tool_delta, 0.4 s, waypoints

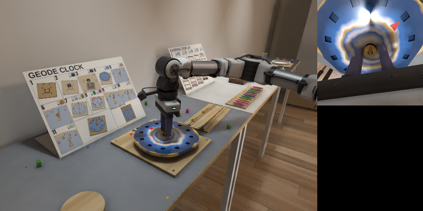R 31 363 648, -1 100 0, -33 -1 94, 33. Base. Camera 426, 1 38 92, 100 -1 0

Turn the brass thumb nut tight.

R500500500500500500479 B500500500
